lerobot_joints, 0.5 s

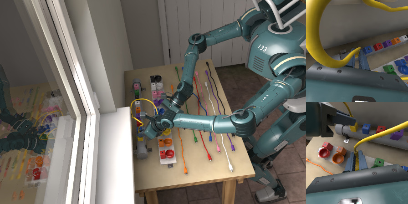R joints 80 -1 -99 69 -139 47 62, 599 141 63, 66 37 -66, 50 -87 1, 11. L joints 84 39 -97 69 -91 32 1, 695 198 89, 64 -36 -68, -50 -87 0, 12. Torso joints 300. Base. Camera 604 1211 1182, 1 -74 -67, -99 9 -11
{"right_j1.pos": 80.2, "right_j2.pos": -0.6, "right_j3.pos": -98.9, "right_j4.pos": 69.4, "right_j5.pos": -139.3, "right_j6.pos": 47.4, "right_j7.pos": 62.5, "right_grip.pos": 10, "left_j1.pos": 83.9, "left_j2.pos": 38.5, "left_j3.pos": -96.6, "left_j4.pos": 68.7, "left_j5.pos": -91.4, "left_j6.pos": 31.6, "left_j7.pos": 1.1, "left_grip.pos": 11, "t1.pos": 299.7, "forward.pos": 0.0, "left.pos": 0.0, "turn_left.pos": 0.0}

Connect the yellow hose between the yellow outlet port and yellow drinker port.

{"right_j1.pos": 80.3, "right_j2.pos": -1.6, "right_j3.pos": -100.4, "right_j4.pos": 67.1, "right_j5.pos": -135.4, "right_j6.pos": 46.7, "right_j7.pos": 60.7, "right_grip.pos": 0, "left_j1.pos": 83.2, "left_j2.pos": 37.3, "left_j3.pos": -96.5, "left_j4.pos": 66.8, "left_j5.pos": -89.7, "left_j6.pos": 33.4, "left_j7.pos": -0.7, "left_grip.pos": 0, "t1.pos": 297.7, "forward.pos": 0.1, "left.pos": 0.0, "turn_left.pos": 0.0}
